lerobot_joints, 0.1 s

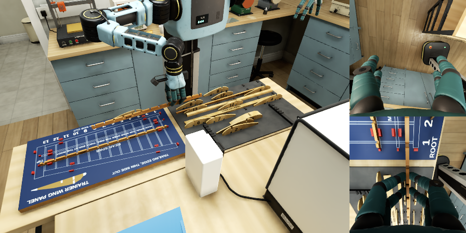R joints 77 93 -89 134 -97 80 52, 329 -331 942, 0 1 -100, -98 19 0, 0, tips 19 -8 130, 19 8 131, -19 8 131, -19 -8 131. L joints 57 115 -46 111 -73 97 -87, 303 506 1111, 0 0 -100, 0 -100 0, 112, tips 19 66 131, 19 -66 131, -19 -66 131, -19 66 131. Torso joints 730. Base. Camera 931 -715 1482, -64 40 -66, 55 83 -3
{"right_j1.pos": 76.6, "right_j2.pos": 92.6, "right_j3.pos": -88.6, "right_j4.pos": 133.6, "right_j5.pos": -97.5, "right_j6.pos": 80.4, "right_j7.pos": 52.2, "right_grip.pos": 0, "right_thumb_x.pos": 18.6, "right_thumb_y.pos": -8.4, "right_thumb_z.pos": 130.3, "right_index_x.pos": 18.6, "right_index_y.pos": 8.2, "right_index_z.pos": 130.6, "right_middle_x.pos": -18.6, "right_middle_y.pos": 8.2, "right_middle_z.pos": 130.7, "right_ring_x.pos": -18.6, "right_ring_y.pos": -8.3, "right_ring_z.pos": 130.6, "left_j1.pos": 56.5, "left_j2.pos": 114.8, "left_j3.pos": -46.2, "left_j4.pos": 111.3, "left_j5.pos": -72.6, "left_j6.pos": 96.8, "left_j7.pos": -87.2, "left_grip.pos": 100, "left_thumb_x.pos": 18.6, "left_thumb_y.pos": 66.1, "left_thumb_z.pos": 131.0, "left_index_x.pos": 18.6, "left_index_y.pos": -66.2, "left_index_z.pos": 131.0, "left_middle_x.pos": -18.6, "left_middle_y.pos": -66.2, "left_middle_z.pos": 131.0, "left_ring_x.pos": -18.6, "left_ring_y.pos": 66.2, "left_ring_z.pos": 131.0, "t1.pos": 729.7, "forward.pos": 0.0, "left.pos": 0.0, "turn_left.pos": 0.0}

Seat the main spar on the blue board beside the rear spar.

{"right_j1.pos": 77.0, "right_j2.pos": 101.4, "right_j3.pos": -89.3, "right_j4.pos": 127.6, "right_j5.pos": -95.6, "right_j6.pos": 78.7, "right_j7.pos": 37.5, "right_grip.pos": 0, "right_thumb_x.pos": 18.6, "right_thumb_y.pos": 2.6, "right_thumb_z.pos": 125.3, "right_index_x.pos": 18.6, "right_index_y.pos": -9.0, "right_index_z.pos": 121.3, "right_middle_x.pos": -18.6, "right_middle_y.pos": -9.9, "right_middle_z.pos": 121.3, "right_ring_x.pos": -18.6, "right_ring_y.pos": 9.8, "right_ring_z.pos": 121.6, "left_j1.pos": 56.5, "left_j2.pos": 114.8, "left_j3.pos": -46.1, "left_j4.pos": 111.3, "left_j5.pos": -72.7, "left_j6.pos": 96.9, "left_j7.pos": -87.2, "left_grip.pos": 100, "left_thumb_x.pos": 18.6, "left_thumb_y.pos": 66.1, "left_thumb_z.pos": 131.0, "left_index_x.pos": 18.6, "left_index_y.pos": -66.2, "left_index_z.pos": 131.0, "left_middle_x.pos": -18.6, "left_middle_y.pos": -66.2, "left_middle_z.pos": 131.0, "left_ring_x.pos": -18.6, "left_ring_y.pos": 66.2, "left_ring_z.pos": 131.0, "t1.pos": 729.4, "forward.pos": -0.2, "left.pos": -0.2, "turn_left.pos": 0.0}
